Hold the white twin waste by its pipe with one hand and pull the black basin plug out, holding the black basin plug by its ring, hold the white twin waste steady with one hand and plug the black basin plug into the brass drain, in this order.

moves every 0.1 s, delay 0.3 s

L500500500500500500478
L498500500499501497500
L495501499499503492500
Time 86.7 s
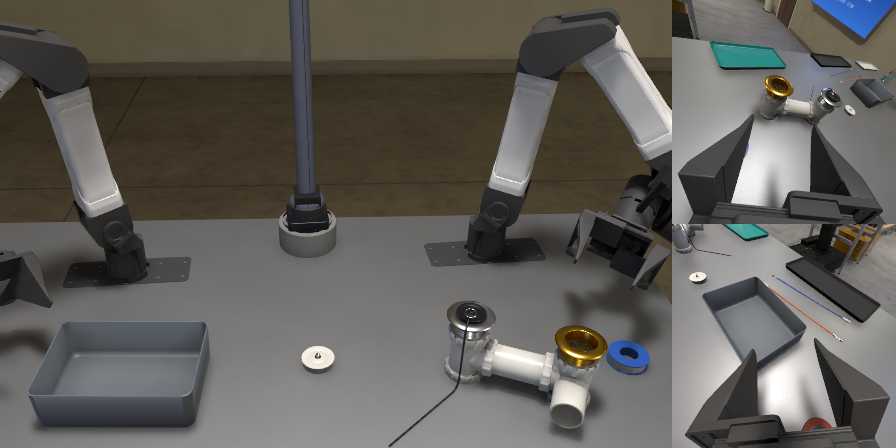C532 R403639417566549443444481419075 L589638437445540427417477550073

L492501498498506485500
L489501497497508479500
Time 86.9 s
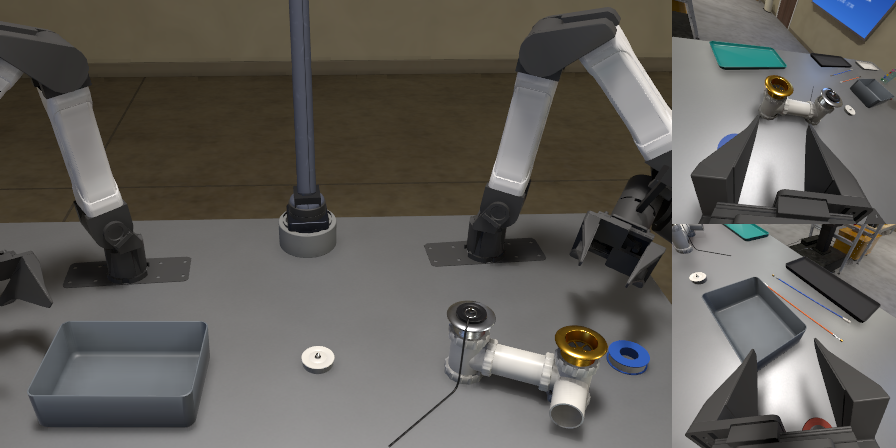C532 R403639417566549443444481419075 L588638437445540427417478550053

L486501496495510474500
L482502495494511469500
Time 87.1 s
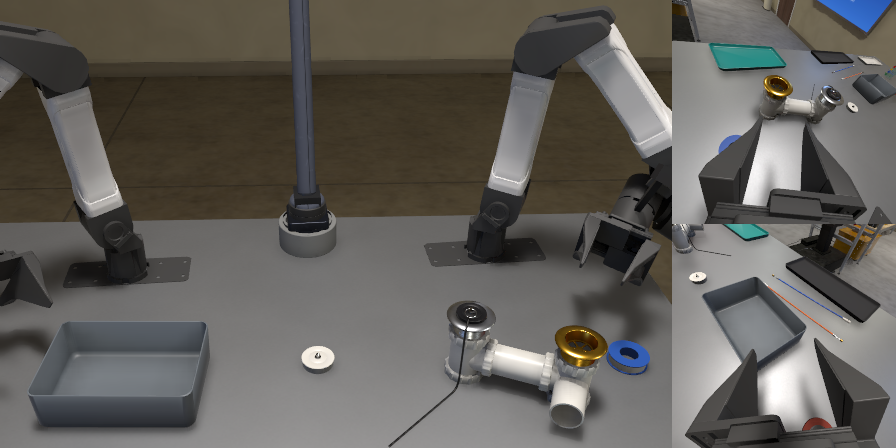C532 R403639417566549443444481419075 L586638436447545428417489555053

L480504495493513465500
L479506496493513464500
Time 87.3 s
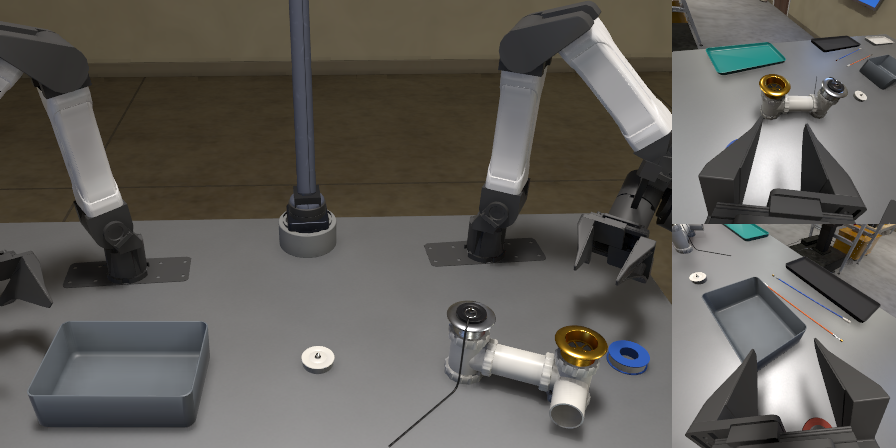C532 R403639417566549443444481419075 L583638435450552430421506561053

L479507496493513464500
L479506495492513464500
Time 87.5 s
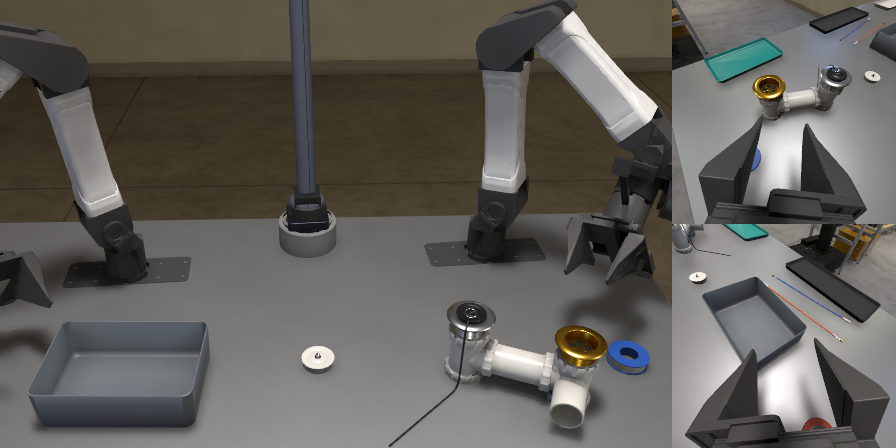C532 R403639417566549443444481419075 L580638435455557431427522565053

L480506493491512464500
L481505493490512463500
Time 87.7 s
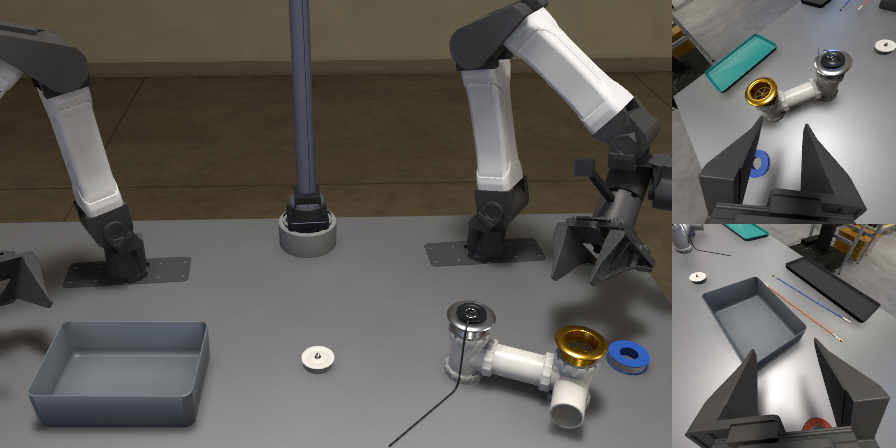C532 R403639417566549443444481419075 L575640434466565432445545570053

L481507493489512464500
L482509494489511467500
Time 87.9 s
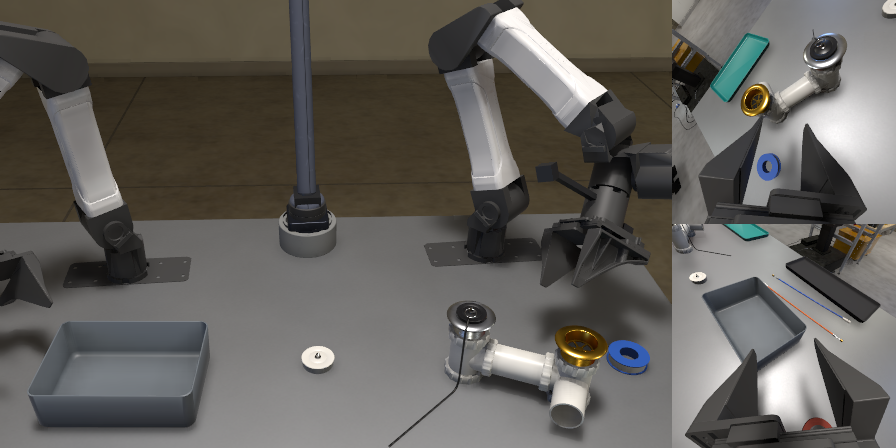C532 R403639417566549443444481419075 L572641433473567431459557571053

L484512496490509472500
L487513497491508477500
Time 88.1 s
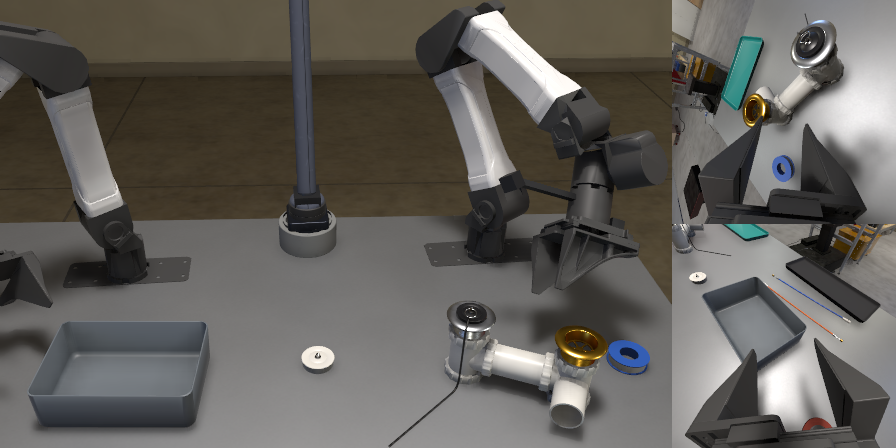C532 R403639417566549443444481419075 L567642431486567427485571568053

L490512498493506481500
L493509498494505486500
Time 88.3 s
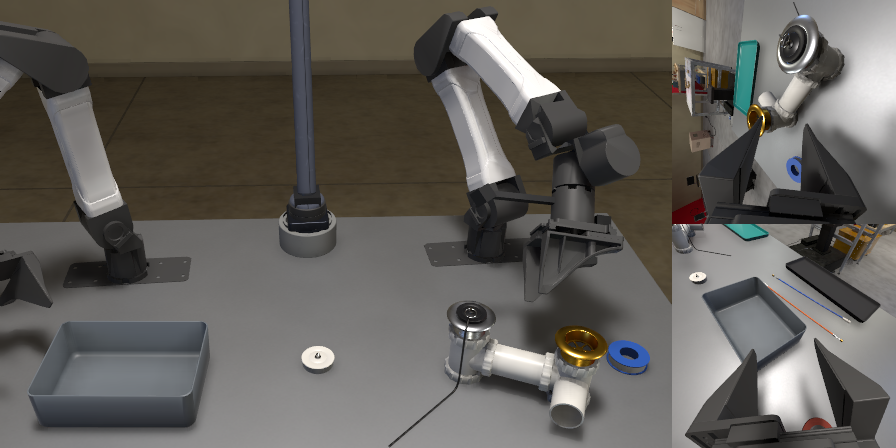C532 R403639417566549443444481419075 L564644431493564424502577564053

L495506499495503490500
L497504499497502493500
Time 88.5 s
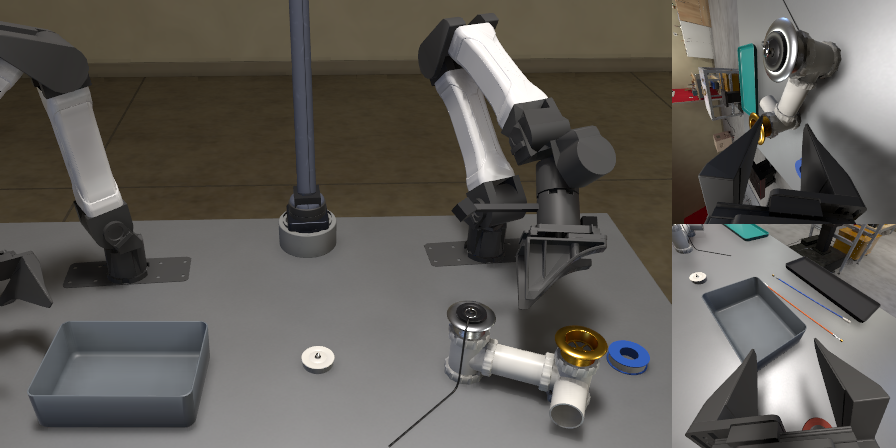C532 R403639417566549443444481419075 L563646430496562422511578561053

L498503498498501495500
hold
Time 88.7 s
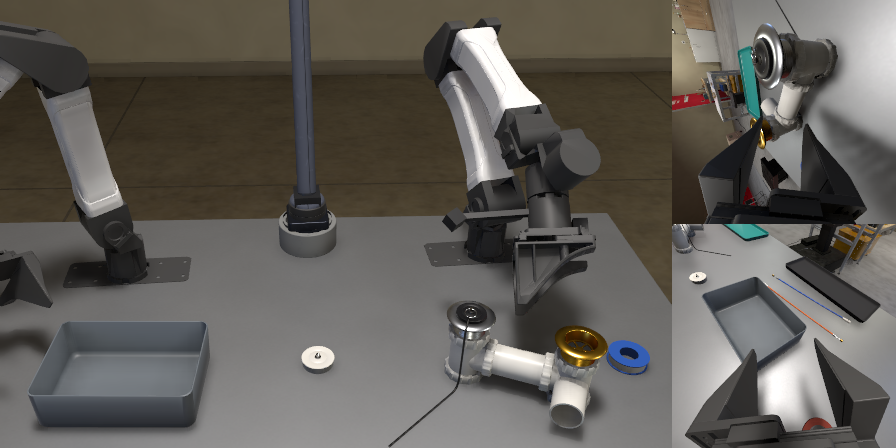C532 R403639417566549443444481419075 L561647430498560420517579559053

L500501499499500498500
hold
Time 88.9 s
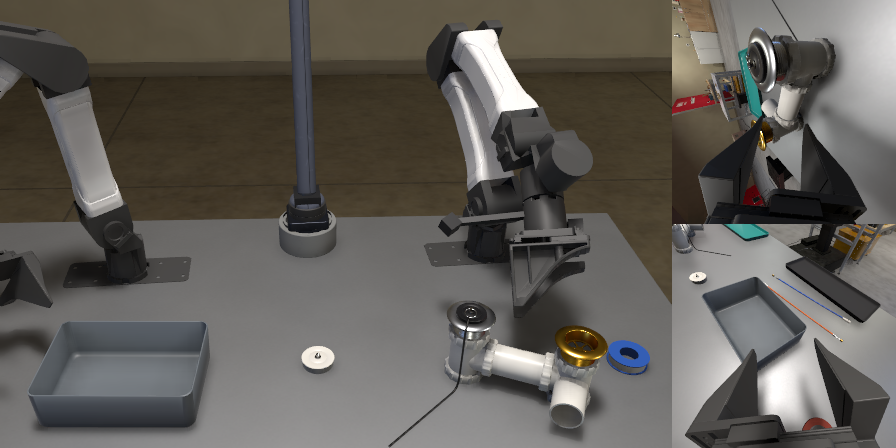C532 R403639417566549443444481419075 L561648430499559419521579557053

hold
L501501499
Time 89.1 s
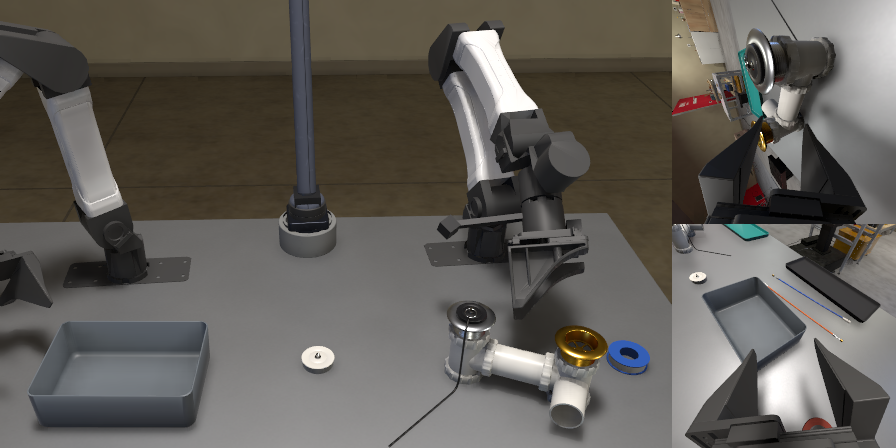C532 R403639417566549443444481419075 L561648430499559419521579557053

L500505496500499500500
L500510493501498501500
L498514489501498502500
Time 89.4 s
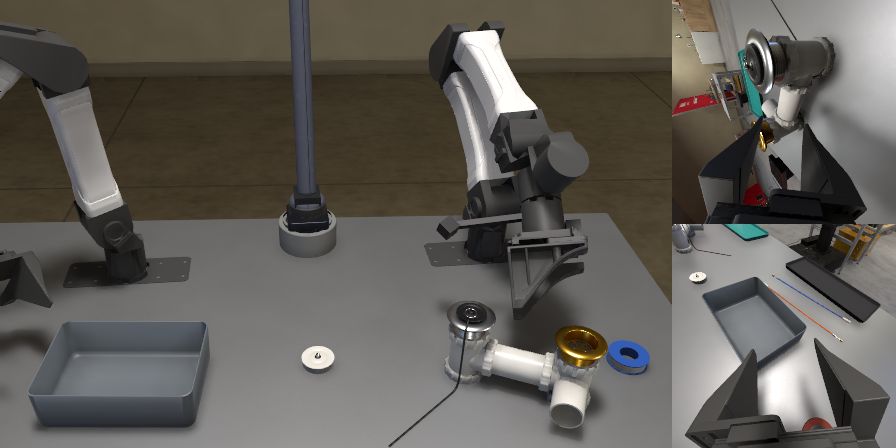C532 R403639417566549443444481419075 L561648430499559419521579557053

L496516485501498501500
L494517481
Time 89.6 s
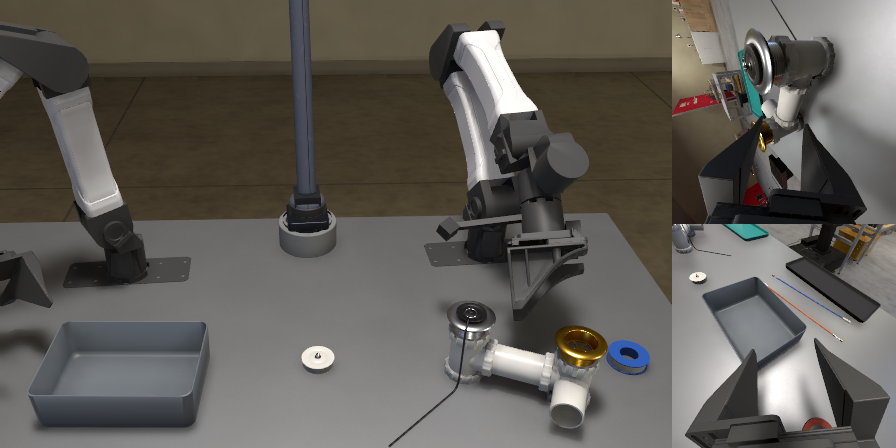C532 R403639417566549443444481419075 L561650429500559419521579558053

L494517479
L494515481500499501500
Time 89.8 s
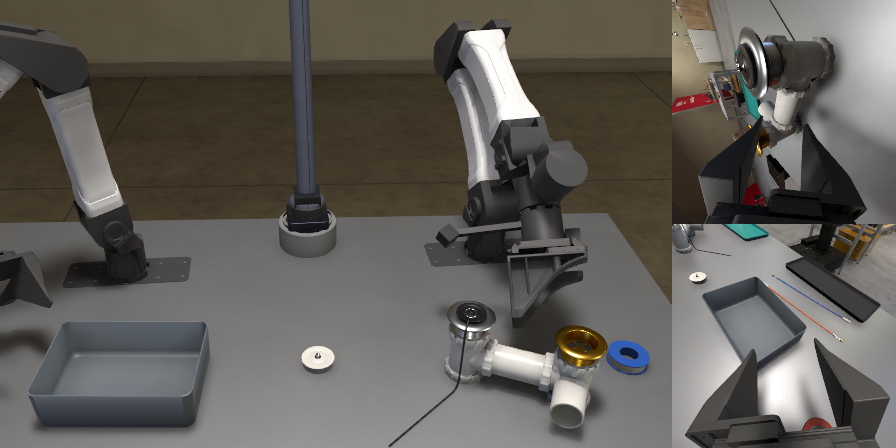C532 R403639417566549443444481419075 L560652427500560420519579559053

L495512485
L497509489
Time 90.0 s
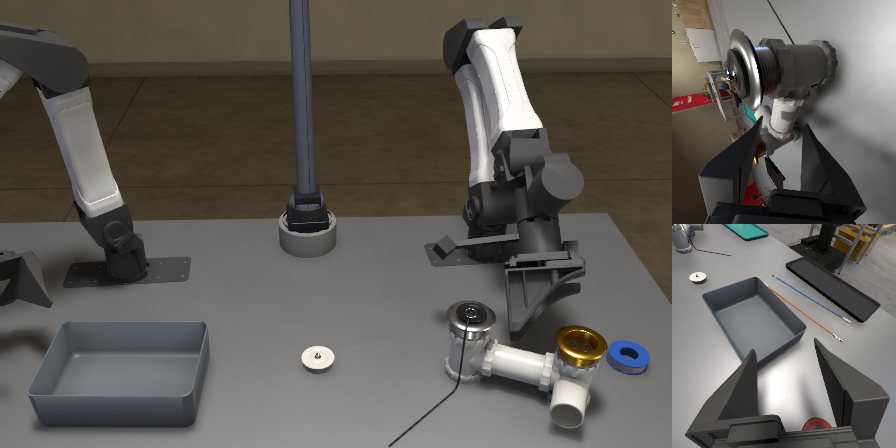C532 R403639417566549443444481419075 L559657422500560420519578559053

L498507492
L498504494
